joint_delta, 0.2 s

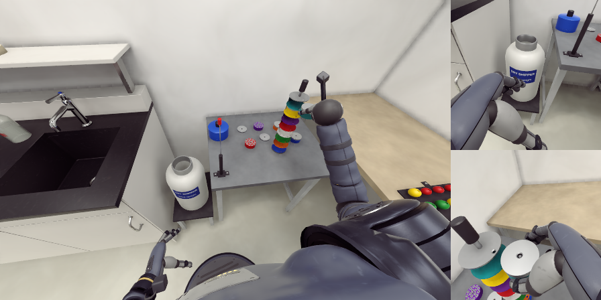R joints 8 39 21 123 0 -95 101, 491 -543 771, 74 -11 -66, -14 -99 1, 60, tips 15 9 124, 24 84 125, 6 84 125, -11 43 56, -22 41 51. L joints -44 25 -21 134 -1 -33 59, 262 80 509, 11 -63 -77, -98 -18 0, 96, tips 15 12 123, 21 -106 124, 4 -106 125, -13 -107 122, -28 -104 102. Torso joints 726. Base. Head -21 49. Camera 123 -29 1135, 61 -24 -75, -36 -93 0

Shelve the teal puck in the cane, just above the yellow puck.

R518502486482496504501485t503525497i499488499m500488498r500500500l501499501 L500500500500500500500500 B500500500
